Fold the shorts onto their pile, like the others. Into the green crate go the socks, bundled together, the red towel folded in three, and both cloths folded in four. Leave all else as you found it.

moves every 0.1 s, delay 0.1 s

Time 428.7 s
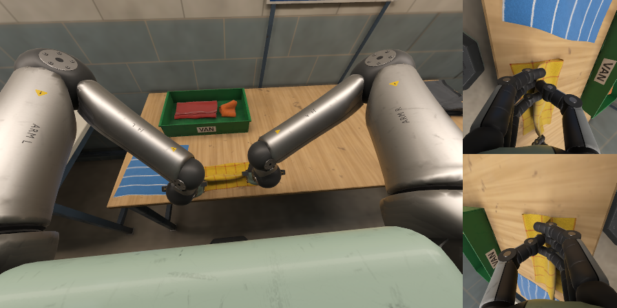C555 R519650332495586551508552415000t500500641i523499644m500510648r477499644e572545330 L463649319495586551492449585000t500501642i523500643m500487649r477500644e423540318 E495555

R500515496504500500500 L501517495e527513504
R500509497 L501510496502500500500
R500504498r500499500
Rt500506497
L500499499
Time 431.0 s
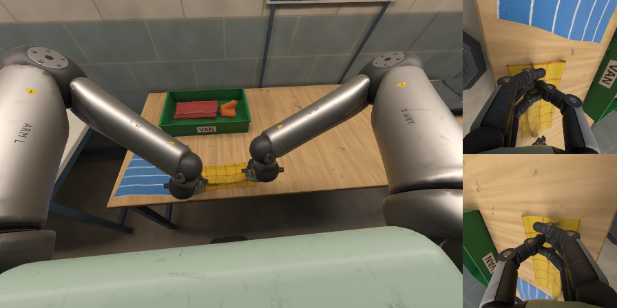C555 R519651335495588547507547412000t500499642i523500645m500511649r477500644e576544329 L463651322496588547492453588000t500501642i523500643m500487649r477500644e418538316 E495555

Rm500494498
Rm500495498r500502501
R499499499498500499500t500495501i500503501m500498498r500504501
R499499499496500499500t500494502i500503501
R499499500494500500500t500490502i500507501m500504499r500507501
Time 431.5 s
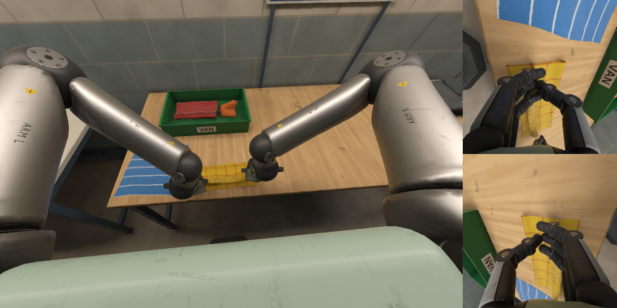C555 R519651335496589545508545411000t500494643i523504646m500509648r477505646e576544329 L463651322496588547492453588000t500501642i523500643m500487649r477500644e418538316 E495555

R499499500491500500500t500494501i500504500m500502499r500504500
R499499500490500499500t500494501i500506500m500505500r500506500
R499499500490500499500t500497500i500503500m500502500r500503500
R499499500490500499500t500495500i500506500m500504500r500505500
R500499500490500499500t500498500i500503500m500502500r500503500
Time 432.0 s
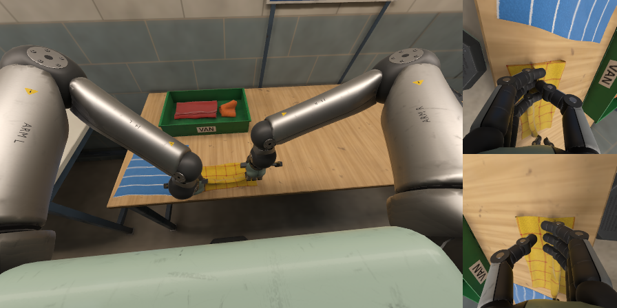C555 R519651335497596529508529405010t500486644i523511646m500513647r477512646e581543327 L463651322496588547492453588000t500501642i523500643m500487649r477500644e418538316 E495555

R500500500491500499500t500496500i500505500m500504499r500505500
R500501500491500500500t500498500i500502500m500502499r500503500
R500502499491500500500t500495500i500505500m500505500r500505500
R500503499491500499500t500498500i500502500m500502500r500502500e497500501
R500503499491500499500t500495500i500505500m500505500r500505500
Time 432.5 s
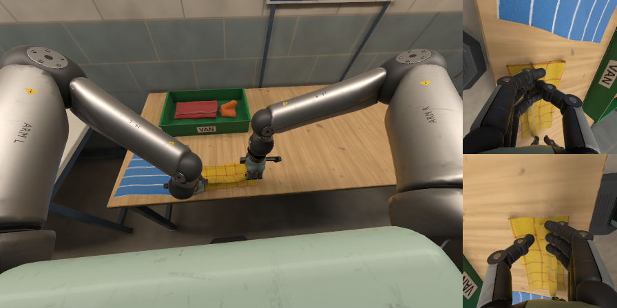C555 R519652335499599512509512401019t500481644i523517646m500518646r477517646e583543327 L463651322496588547492453588000t500501642i523500643m500487649r477500644e418538316 E495555

R499502499492500499500t500498500i500502500m500502500r500502500
R499502499494500499500t500495500i500505500m500505500r500505500
R500501498496500500500t500492500i500507500m500507500r500507500
Rt500490500i500510500m500510500r500510500
Rt500489500i500510500m500510500r500510500
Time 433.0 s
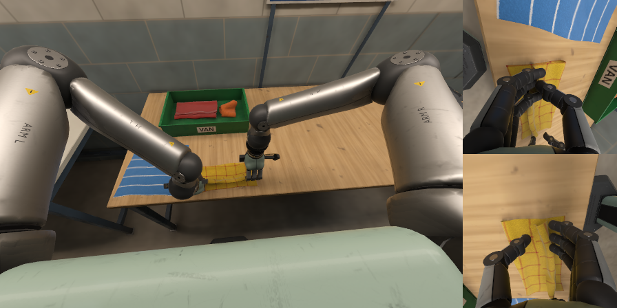C555 R519654334500600500509500400033t500474645i523524646m500525646r477524646e582543327 L463651322496588547492453588000t500501642i523500643m500487649r477500644e418538316 E495555

hold
hold
R499502500499500500500
R498506501
R497510501498500499500
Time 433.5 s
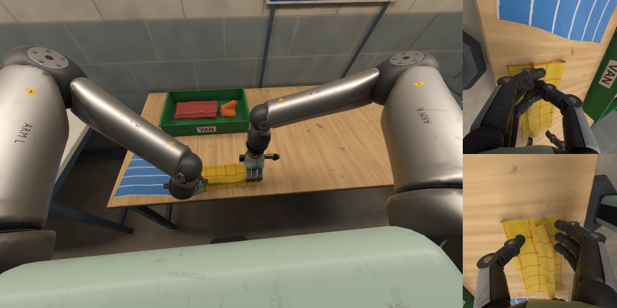C555 R518654335500600499509499400050t500465645i523533646m500533646r477533647e582544327 L463651322496588547492453588000t500501642i523500643m500487649r477500644e418538316 E495555

R496512500498500499500
R497510499
R498506499
hold
R500500499
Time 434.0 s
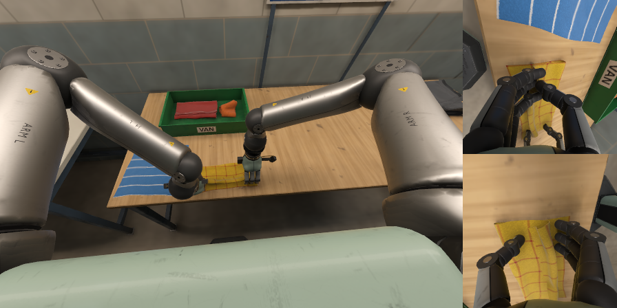C555 R517660335501600497509497400050t500465645i523533646m500533646r477533647e579547328 L463651322496588547492453588000t500501642i523500643m500487649r477500644e418538316 E495555

Rt500501500i500498500m500499500r500498500
Ri500499500r500499500
Rt500506500i500497500m500497500r500497500
Rt500502500i500499500m500498500r500499500
Rt500503500i500498500r500498500
Rt500507499i500495500m500496500r500495500
Rt500510498i500494499m500495499r500494499
Rt500510498i500494499m500494499r500494499
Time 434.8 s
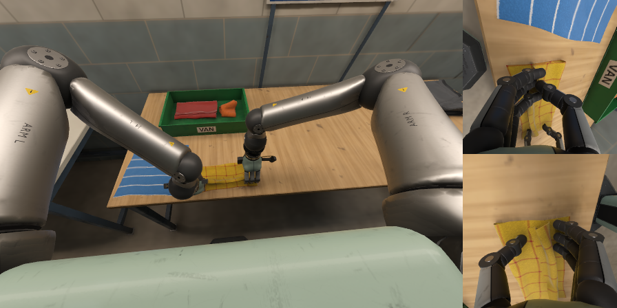C555 R517660335500600497509497400043t500470645i523529647m500530646r477529647e579548328 L463651322496588547492453588000t500501642i523500643m500487649r477500644e418538316 E495555

Rt500506499i500496499r500495499
R500499498t500497502i500501501m500499501r500500501
Rt500497502i500500501m500501501r500500501
Ri500502501m500502501r500501501
Rt500503500i500499500m500499500r500499500
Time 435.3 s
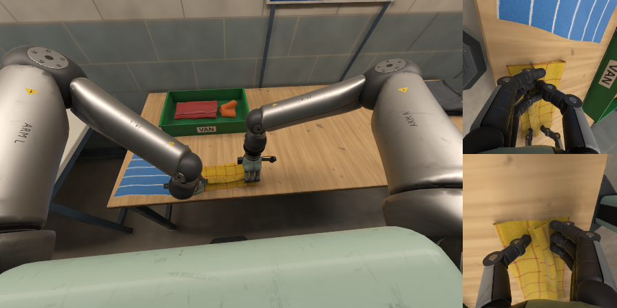C555 R517660334500600497509497400034t500475645i523525647m500526646r477525647e579548328 L463651322496588547492453588000t500501642i523500643m500487649r477500644e418538316 E495555

Rt500501500m500499500
Rt500502500i500496500m500495500r500496500
R500500498i500499500m500499500r500499500
Rt500506498i500497499m500498499r500497499
R500499499t500501500i500498500m500498500r500499500
Rt500502500m500499500r500499500
Rt500505499i500497500m500497500r500497500
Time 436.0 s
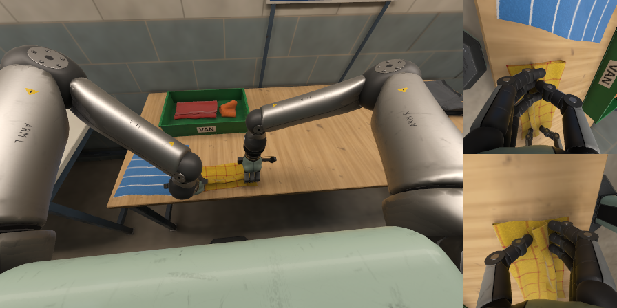C555 R517660334500600497509497400026t500479644i523522646m500522646r477522646e579548328 L463651322496588547492453588000t500501642i523500643m500487649r477500644e418538316 E495555

Rt500509497i500495499m500495499r500494499
Rt500509497i500495499m500495499
Rt500507498i500495499m500495499r500495499
Rt500505499r500496499
R500500498i500497499m500497499
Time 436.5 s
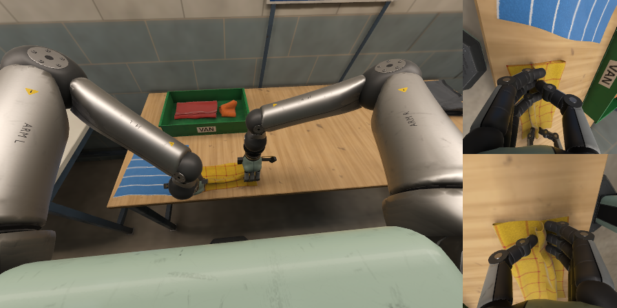C555 R517660334500600497509497400011t500488642i523516645m500517645r477515645e579548328 L463651322496588547492453588000t500501642i523500643m500487649r477500644e418538316 E495555

Rt500503500i500497500m500497500r500497500
R500499498m500497500
Rt500503500i500498500m500497500r500498500
Ri500497499m500496499r500497499
Rt500503499
Rr500497500
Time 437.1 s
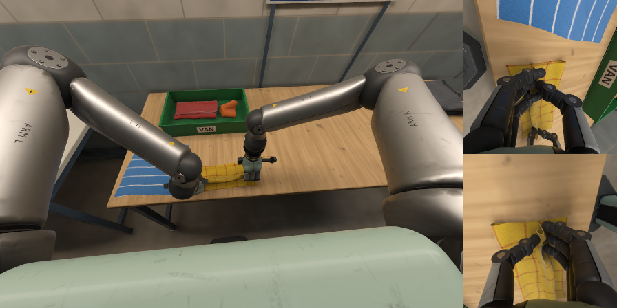C555 R517660334500600497509497400005t500492642i523512645m500514645r477511645e579548328 L463651322496588547492453588000t500501642i523500643m500487649r477500644e418538316 E495555

Rt500503499i500498500m500496499
hold
Rm500497500
Rt500503500i500499500m500497500r500499500
R500499499i500499500 L500499499
R500495500m500496499r500498499 L500496501498500500500
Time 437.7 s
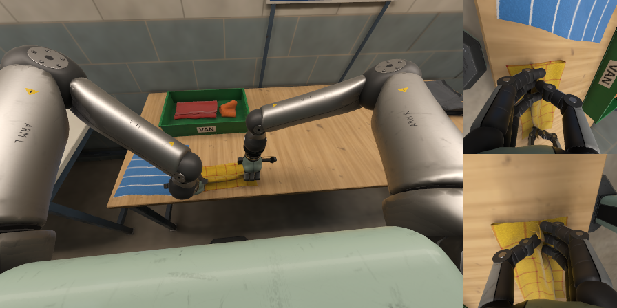C555 R517660334500600497509497400001t500493642i523509645m500512646r477509645e579548328 L463651322496588547492453588000t500501642i523500643m500487649r477500644e418538316 E495555

R500489501t500504499i500498500 L499493503496500500500
R499483503m500495499r500498500 L499489507494500499500
R499479505 L498486511492500499500
R499477508t500504498i500499500r500498500 L498483516491500499500
R499479510t500505498i500498500m500494498 L498483517490500499500
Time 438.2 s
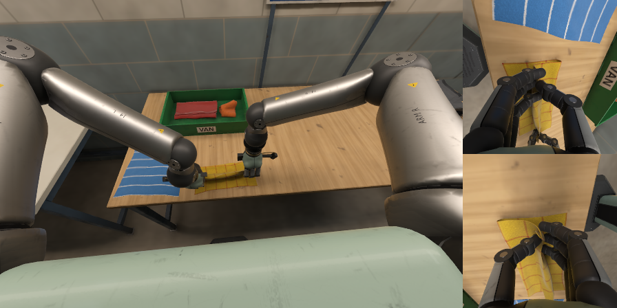C555 R517653336500600498509498400001t500494642i523507645m500512646r477507645e580544328 L463647325497592539492461592000t500501642i523500643m500487649r477501644e410533313 E495555

R499482513e498486499 L499484518491500499500
R499484514r500499500 L498485520492499499500
R499487516m500493498 L498489521492499499500
R498491518r500499500 L498492523492500499500
R498494520 L498495523492500499500i500501500
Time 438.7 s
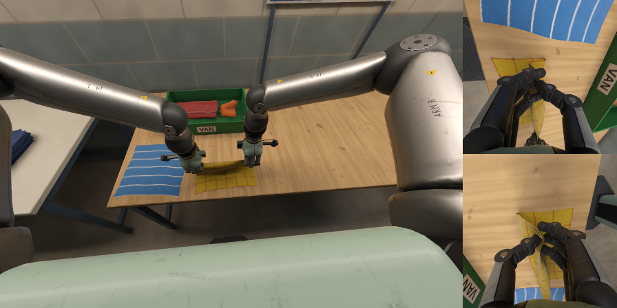C555 R517644344500600497509497400000t500494643i523505645m500512646r477505645e579537327 L462639336498597523491477597000t500501642i523500643m500487649r477501644e403527308 E495555

R498495522 L497496524492500500500e507499503
R499496522t500506498r500499500 L497498523493500500500e510500505
R499498522 L498499524493500499500
R498501521500500500500i500499500 L497502523493500499500
R497504520m500492498r500499500 L497505522494500500500
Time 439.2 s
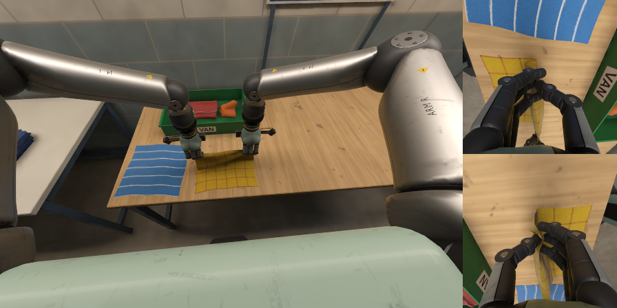C555 R515642356501600497509497400000t500494643i523505645m500512647r477505645e574537328 L460638349500600508491492599000t500501642i523501643m500487649r477501644e405528310 E495555

R498507519500500500500t500506497 L498510521495500500500
R498510517i500499500 L498513519496500500500
R498512516499500500500r500499499 L498515518496500500500
R499512515 L498515517496500500500
R498512514499500500500i500499500 L498516517496500499500
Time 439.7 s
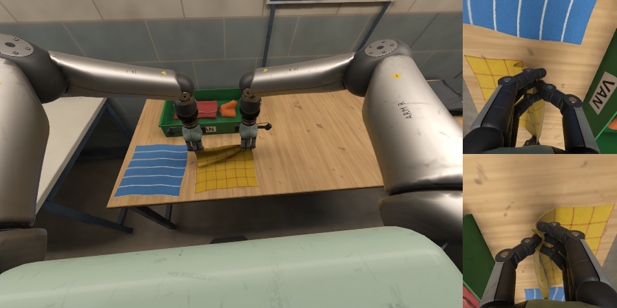C555 R514647366501600495509495401000t500494643i523504645m500512647r477504645e567541330 L459644361500600498491502600000t500501642i523501643m500487649r477501644e414534314 E495555

R499512513498500500500 L498516517496500499500
R499512513497500500500 L498517516496500500500e524526508
R499513512497500500500 L498517514497500500500e523528506
R499514511497500500500 L498518513498500500500e523528505
R499515511498500500500 L499518512498500500500e527530504
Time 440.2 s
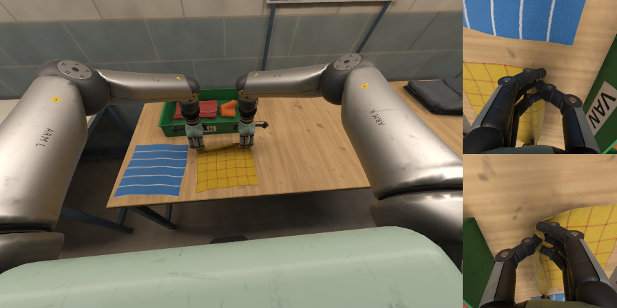C555 R513654374501600490509490401000t500494643i523504645m500512647r477503644e558547331 L458653370501599489491511599000t500501642i523501643m500487649r477501644e425545318 E495555

R499513508 L500514507
R500509504 L500509503
L500503501
R500500498 L500500499
hold
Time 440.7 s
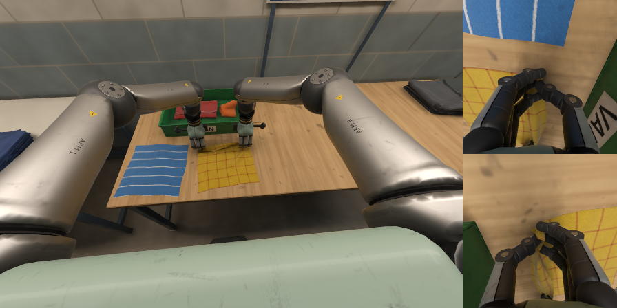C555 R513660378501599488509488401000t500494643i523504645m500512647r477503644e551553330 L458660374501599487491513599000t500501642i523501643m500487648r477501644e432554319 E495555

hold
hold
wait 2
R501500498
R501500498499500500500
hold
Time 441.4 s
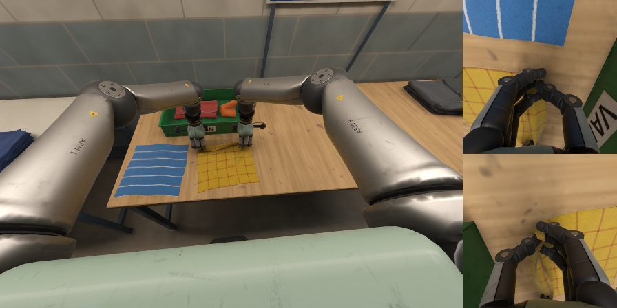C555 R513661378501599488509488401000t500494643i523503645m500512647r477503644e551553331 L458660374501599488491512599000t500501642i523501643m500487648r477501644e432554319 E495555

hold
hold
R501500499 L498500501499500500500
R501500499499500500500 L497500505
R501500499 L499500506499500500500
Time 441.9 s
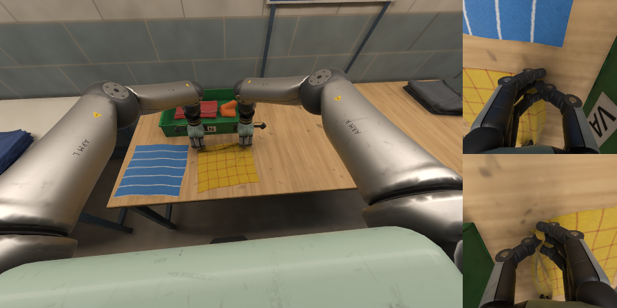C555 R513661378501599487509487401000t500494643i523503645m500512647r477503644e550553331 L457660375501599487491513599000t500501642i523501643m500487648r477501644e434555319 E495555

L500500503
Rt500502499i500502501m500494498r500502501 L500500500t500498499i500496502m500511496r500497501
Rt500495501i500507502m500498499r500507502 Lt500507502i500490503m500504497r500490502
Rt500491502i500510502m500501499r500510502 Lt500514503i500487503m500500498r500486503
Rt500490502m500502499 Lt500514503i500489502m500498498
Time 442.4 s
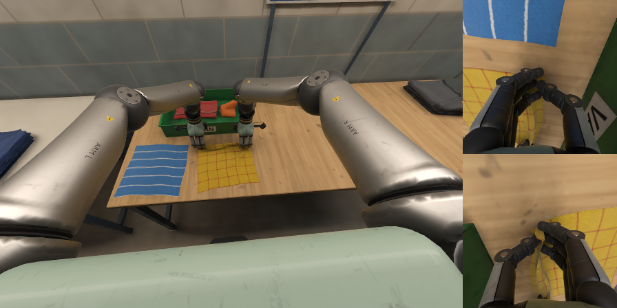C555 R513661378501599486509486401002t500492643i523507646m500512647r477507645e549554331 L457660377501599486491514599000t500504643i523495645m500489647r477495645e438557319 E495555

Rt500491502r500505501 Lt500511502
Rt500491501 Lt500509502m500498500
Lt500508502
Rt500492501i500502500m500501500r500502500 Lt500509502i500498500m500499501r500498500
R500501500t500492501i500503500m500502500r500503500 L499501499501500500500
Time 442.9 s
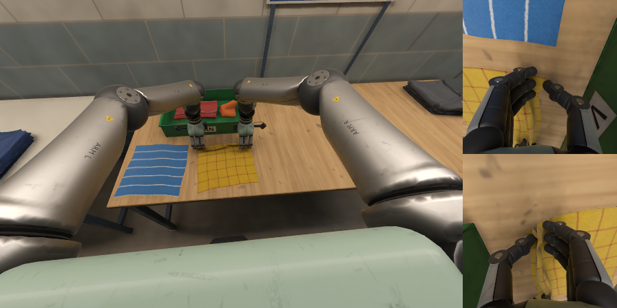C555 R513661378501599487509487401013t500484644i523514647m500514646r477514647e549554331 L457660377501599486491514599011t500514644i523486647m500486646r477487647e438557320 E495555

R500501501502500500500t500492502m500503500 L499501499t500509502i500498500m500498500r500498500
Rt500491502i500504500m500504500r500504500 L499501499501500500500t500509502r500498500
R500501501502500500500t500491502 Lt500509502i500498500m500498500r500497500
R500501501502500500500t500489501i500505500m500504500r500504500 L500502499501500500500t500509502m500498500
R500502501t500491501i500503500 L500502500t500509501i500498500m500498500r500497500
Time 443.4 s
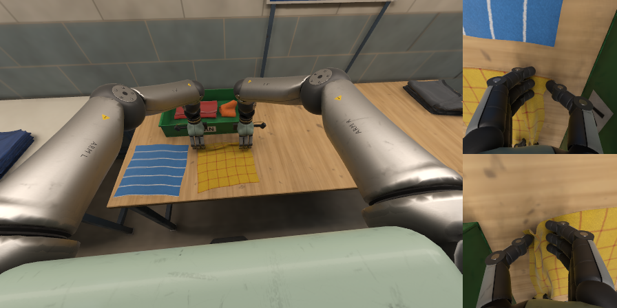C555 R513660379501599490509490401023t500478645i523518647m500518646r477518647e550553331 L457660378501599488491512599018t500520645i523483647m500484647r477484647e436556320 E495555

R501502501501500500500t500489501i500505500m500505500r500505500 L500502500501500500500i500498500m500498500
R501502501501500500500i500503500r500503500 Lt500508501i500497500m500498500r500498500
R500502502t500489501i500505500m500505500r500505500 L499502499m500498500
R500502502501500500500t500491501 L499502499501500500500t500507502i500497500m500497500r500498500
R500502501t500490501i500505500m500505500r500505500 L499502499r500498500
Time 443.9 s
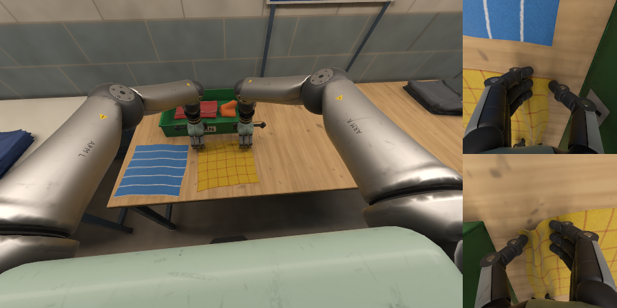C555 R513660381501600492509492401037t500470645i523524647m500524646r477524647e551553331 L457660379501599490492510599025t500524644i523480647m500481647r477481647e435556320 E495555

R501502501 L499502499t500507502i500498500m500497500r500497500
R500502501500500500500t500491500i500504500m500504500r500505500
R500502502i500504500m500504500 L500502499500499500500t500508501i500498500m500498500r500497500
R500502501500500500500t500492500i500504500m500504500r500505500 L500502499r500498500
R501501501m500503500r500503500 L499502499500500501500r500499500
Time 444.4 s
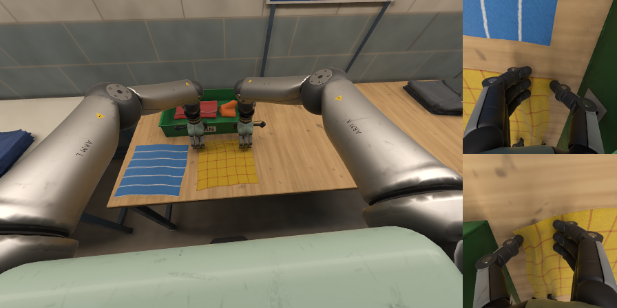C555 R513660382500600494509494401051t500462645i523530647m500530646r477530647e550553331 L457660380501600491491509599031t500526645i523477647m500477647r477477647e434555320 E495555

R501501500500500500500t500496501 L499502499t500505501
Rt500499501 L499502498500500500500
Rt500500501 Lt500503501
Rt500501501 Lt500499500i500502500m500502500r500502500
Rt500502500 L500501498t500496499i500503499m500503499r500503499
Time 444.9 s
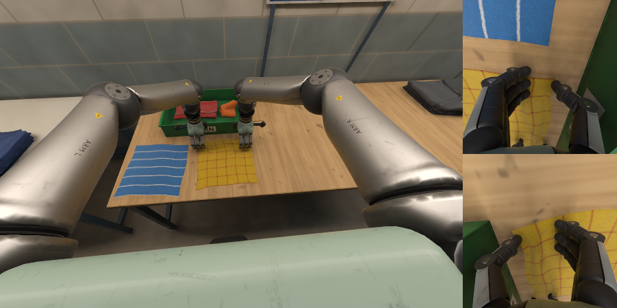C555 R513660383500600494509494401055t500460645i523532647m500532646r477533647e551553331 L456660380501600492491508599034t500528645i523477647m500477647r477477647e434555320 E495555

R500496498501500500500t500503500 L499497497501500500500i500502499m500502499r500502499
R501491496502500500500t500503500 L500490496503500500500t500499500i500498500m500498500r500498500
R501483493503500500500t500504500 L500482493505500501500t500503501i500494501m500494501r500495501
R501478490504500500500 L501478489506500501500t500502501i500496501m500496501r500496501
R502478486 L502479484504500500500t500505500i500494500m500494500r500494500
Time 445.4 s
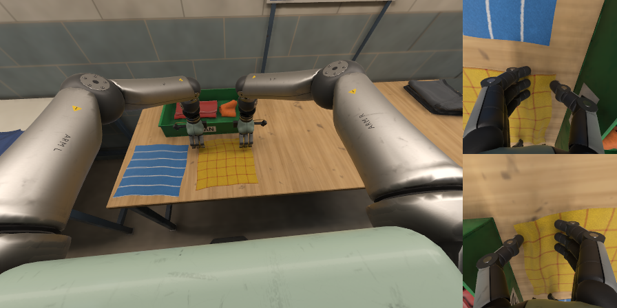C555 R513655381500600498509498400051t500464645i523532647m500532646r477533647e555549330 L457655378500600498491502600033t500527645i523475647m500476647r477476647e428550318 E495555

R504482483501500500500 L503483479t500501500i500499500m500499500r500498500
R505487481 L503488476t500504500i500496500m500496500r500496500e483494496
R505491479 L503491474t500501500i500499500m500499500r500499500e482496495
R505493478e515492497 L504493472t500505500i500495500m500495500r500496500
R505494478 L504495471t500501500i500499500m500499500r500499500
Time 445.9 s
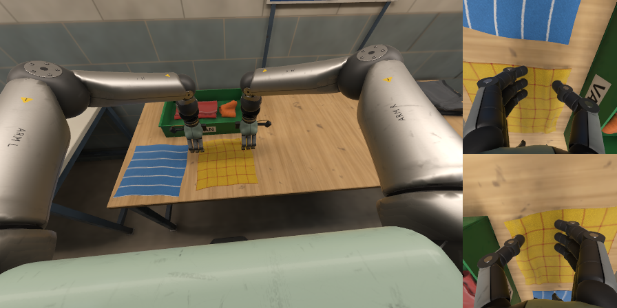C555 R515648372500600501509501400050t500465645i523532647m500532646r477533647e566542330 L458648366500600500491500600041t500530645i523471647m500472647r477471647e414543316 E495555

R505495478 L504495472t500504500i500496500m500496500r500496500
R505498479 L504498473
R504499484 L503499479
R503499490 L502499486
R501499494
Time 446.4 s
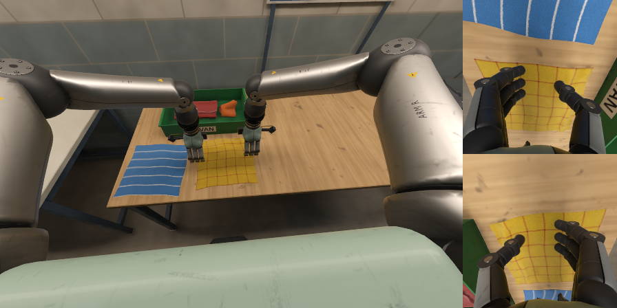C555 R518646362500600501509501400050t500465645i523532647m500532646r477533647e574539328 L460646354500600500491500600049t500534645i523467647m500467647r477467647e407542313 E495555

hold
hold
hold
R499503498499500500500t500501500i500499500r500499500 L504503499t500499500i500501500m500501500r500501500
R497507497t500502500i500498500m500499500r500498500 L508507499499499500500t500498500i500502500m500502500r500502500
